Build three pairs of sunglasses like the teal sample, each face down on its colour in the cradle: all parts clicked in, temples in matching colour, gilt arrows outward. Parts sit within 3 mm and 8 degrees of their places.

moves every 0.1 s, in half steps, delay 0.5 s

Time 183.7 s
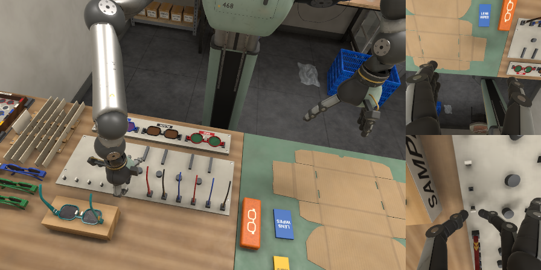C553 R451699344501600501518499598019t500481645i523602630m500517646r477602629e444589409 L599625359501600501401500517126t500576645i523426647m500426647r477426647e653535407

R502498504
hold
hold
hold
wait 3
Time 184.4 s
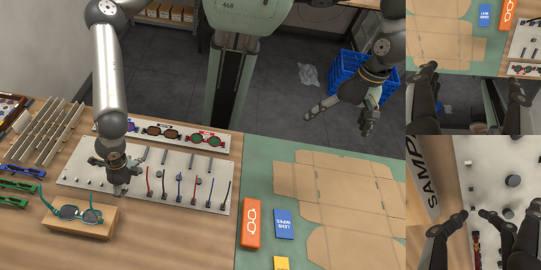C553 R451699344500600501518499598019t500481645i523602630m500517646r477602629e443589409 L599625359501600501401500517126t500576645i523426647m500426647r477426647e653535407

R500506503
R500514503t500501500m500499500
R500512503t500505500m500496500
R500504503
Rt500505500m500496500
Rt500505500m500496500
Rt500502500m500496500
Rm500499499
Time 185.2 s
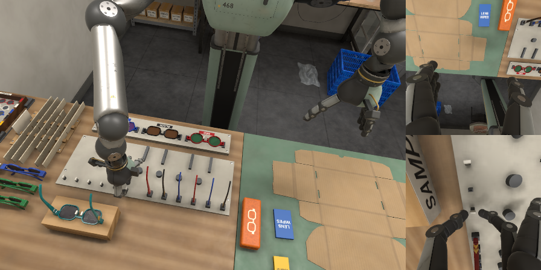C553 R451701344500600501518499598018t500481645i523602630m500517646r477602629e444591408 L599625359501600501401500517126t500576645i523426647m500426647r477426647e653535407

Rt500504498i500499500m500494497r500498502
R500496503t500507496i500496503m500490495r500494505
R500482503t500509496i500493505m500488495
R502460504i500494505r500494505
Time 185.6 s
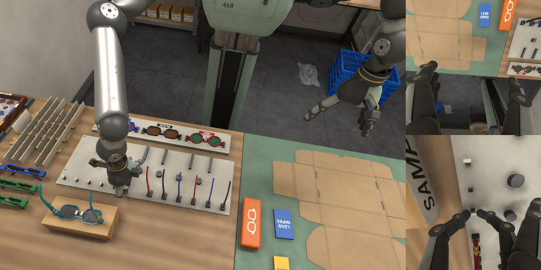C553 R451701344500600501518499598009t500486645i523602630m500513647r477602629e444591408 L599625359501600501401500517126t500576645i523426647m500426647r477426647e653535407

R505434507t500507497i500496503r500494505
R512412513i500498501r500493505e479442508
R526406525i500498501r500493505e474438514
R541416536e477448517
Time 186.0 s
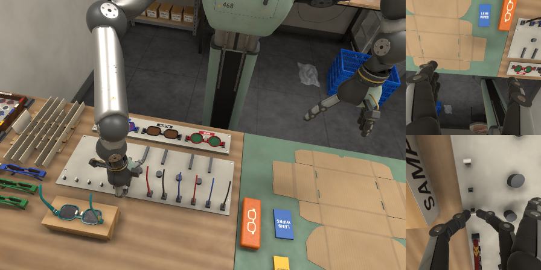C553 R451700344500600501518499598007t500487644i523595636m500512646r477598633e444590409 L599625358501600501401500517126t500576645i523426647m500426647r477426647e653535407

R559438549i500495503r500494503
R570460556
R578482563
R582498564i500497502r500494503
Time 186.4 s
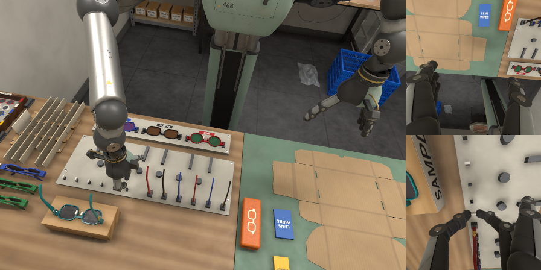C553 R453685345500600501518499598007t500487644i523590639m500512646r477592638e437578412 L599625358501600501401500517126t500576645i523426647m500426647r477426647e653535407

R579510564
R581514565r500494503
R579516564
R581516565i500501499e524510481
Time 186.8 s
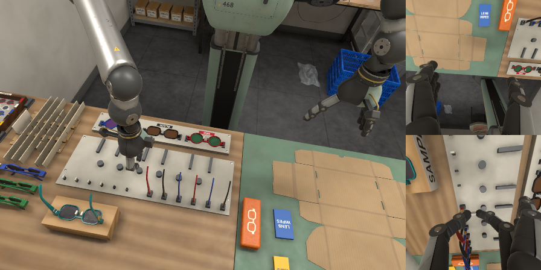C553 R469673358500600500518500598007t500487644i523585642m500512646r477585642e432572416 L599625359501600501401500517126t500576645i523426647m500426647r477426647e653535407

R579516564
R581516563
R578516563i500498501
R574516562
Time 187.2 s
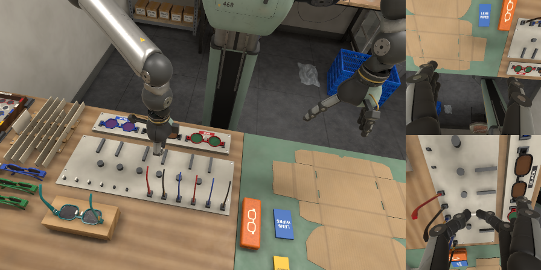C553 R484675370500600501518499598007t500487644i523584643m500512646r477579644e434575415 L599625359501600501401500517126t500576645i523426647m500426647r477426647e653535407

R560514550
R545512537e536500481
R533512526e534486482
R524514521e527494487
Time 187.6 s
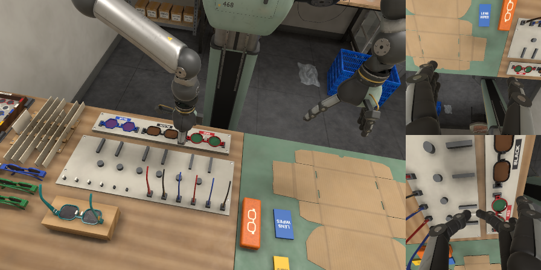C553 R502679384500600501518499598007t500487644i523584642m500512646r477578645e441578410 L599625359501600501401500517126t500576645i523426647m500426647r477426647e653535407

R520518520
R518522519
R514526515
R512530511
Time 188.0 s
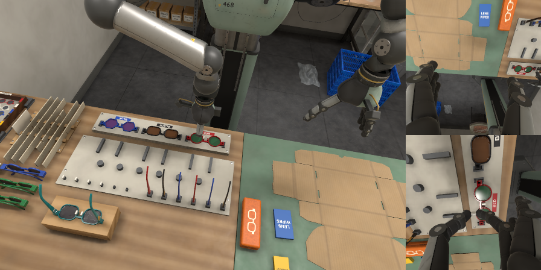C553 R514682394500600501518499598007t500487644i523582644m500512646r477578645e449579405 L600625359501600501401500517126t500576645i523426647m500426647r477426647e653535407

R508532509
R505532507
R502528504
R500526503
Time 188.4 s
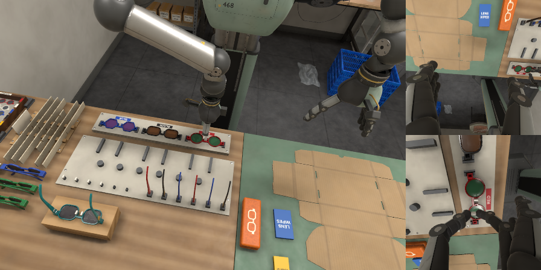C553 R519687398500600502518498598007t500487644i523582644m500512646r477578645e454582403 L600625359500600501401500517126t500576645i523426647m500426647r477426647e653535407

R499516504
hold
hold
hold
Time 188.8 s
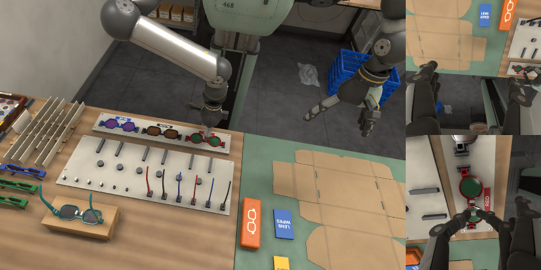C553 R521694399500600502518498598007t500487644i523582644m500512646r477578645e456587403 L600625359500600501401500517126t500576645i523426647m500426647r477426647e653535407

hold
R497498500
hold
hold
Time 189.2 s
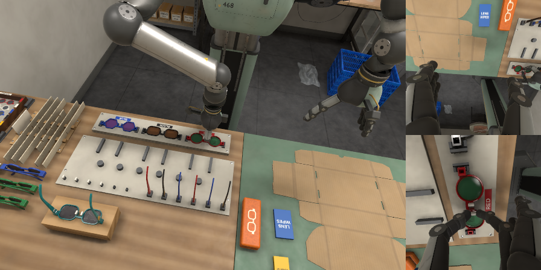C553 R521697399500600502518498598007t500487644i523582644m500512646r477578645e456589403 L600625359500600501401500517126t500576645i523426647m500426647r477426647e653535407

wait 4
R500502500
R501504498
R500506500
R499504502
R497502503
hold
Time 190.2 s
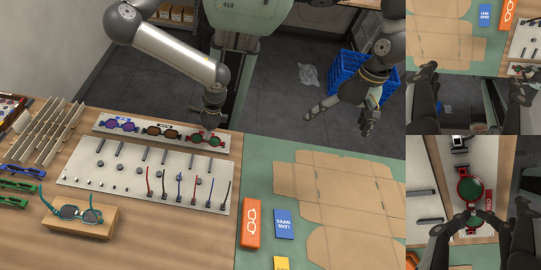C553 R521697399500600501518498598007t500487644i523582644m500512646r477578645e456589403 L600625359500600501401500517126t500576645i523426647m500426647r477426647e653535407

hold
hold
hold
Rt500504499m500494498
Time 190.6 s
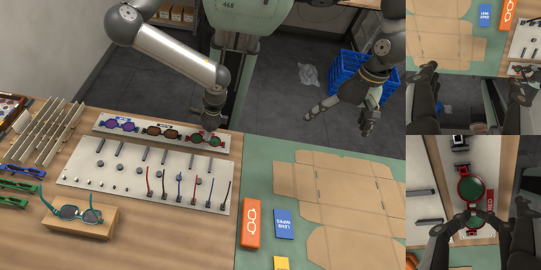C553 R521698398500600502518498598007t500487644i523582644m500512646r477578645e456590403 L600625359500600501401500517126t500576645i523426647m500426647r477426647e653535407

Rt500501500m500499500
Rt500499500m500501500
hold
Rt500499499m500501499
Rt500499500m500501500
Rt500498500m500502500
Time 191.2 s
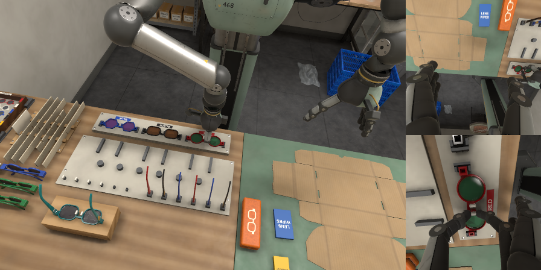C553 R521698398500600502518498598008t500487645i523582644m500512646r477578645e456590403 L600625359500600501401500517126t500576645i523426647m500426647r477426647e653535407

Rm500501500
R499494502i500501499r500502499
R499488502t500498500i500511493m500501500r500513493
R499482504498500499500i500513492m500501501r500516491
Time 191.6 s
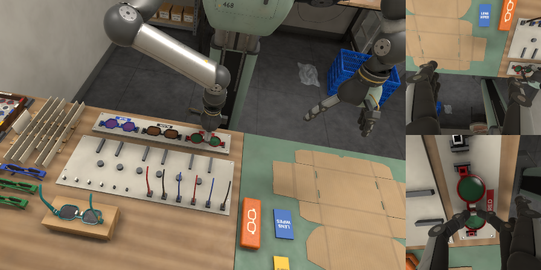C553 R521698399500600502518498598011t500485644i523582644m500514646r477578645e456590403 L600625359500600501401500517126t500576645i523426647m500426647r477426647e653535407

R499482507i500513491r500516490
R499486504t500499500i500511492m500501501r500512491
R499492504i500508493r500509493
Ri500506495r500506495
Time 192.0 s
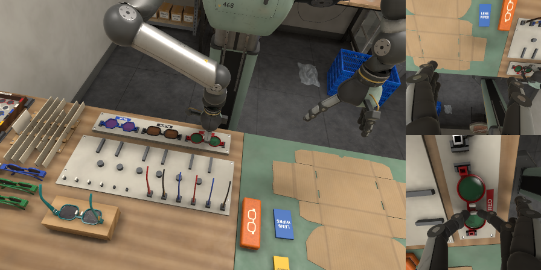C553 R521697398501600501518498598014t500483645i523584642m500515646r477581644e456589403 L600625359500600501401500517126t500576645i523426647m500426647r477426647e653535407

Rr500504497
Rt500503500m500496500
Rt500504500m500495500
Rt500504500m500495500
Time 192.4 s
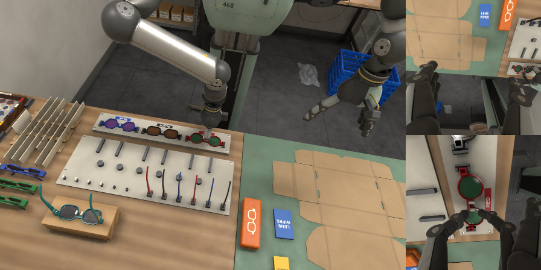C553 R521694399501600501518499598017t500482645i523600631m500516647r477599632e455587403 L600625359500600501401500517126t500576645i523426647m500426647r477426647e653535407

Rt500504500m500494500
Rt500504500m500494500
Rt500504500m500494499
Rt500504500m500495499
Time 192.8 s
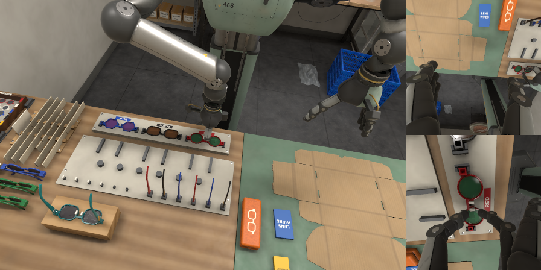C553 R521694399501600501518499598013t500484645i523600631m500514647r477603629e455587403 L600625359500600501401500517126t500576645i523426647m500426647r477426647e653535407

Rt500504500
R499504502t500504500m500498500
R499512502t500505500
R500516503t500503499m500495498
